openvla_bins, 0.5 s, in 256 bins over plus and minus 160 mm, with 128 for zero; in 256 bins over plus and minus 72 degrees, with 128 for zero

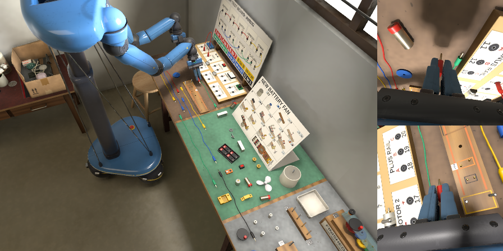R 64 -308 1850, 26 92 31, -95 30 -7, 10. L -54 -518 1993, 16 83 53, 91 -33 25, 10. Base. Camera 1339, 0 -61 -80

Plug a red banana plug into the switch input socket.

121 100 116 178 150 146 1 132 123 107 123 119 108 1 128 128 128
